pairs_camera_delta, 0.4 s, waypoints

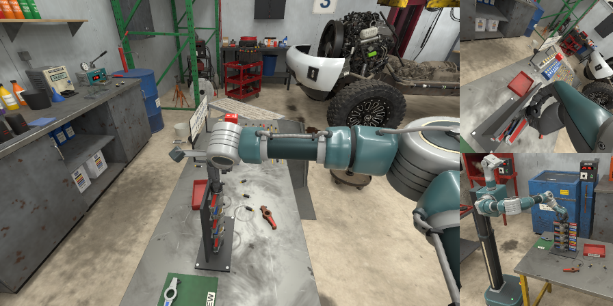R -43 90 599, -1 84 55, -17 -54 82, 19, tips 16 29 124, 25 61 126, 7 65 125, -10 43 56, -22 42 50. Base. Camera 1509, 0 -84 -55

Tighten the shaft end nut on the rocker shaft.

position x=+3 y=+0 z=+0 rotation rx=-0.1 ry=+45.0 rz=+29.1 grip=-15 thumb thumb_x=+0 thumb_y=+11 thumb_z=-3 index index_x=-3 index_y=-10 index_z=-4 middle middle_x=-1 middle_y=-9 middle_z=-3 ring ring_x=+0 ring_y=+0 ring_z=+0 little little_x=+1 little_y=-1 little_z=+1 | base forward=+0 left=+0 turn_left=+0.0
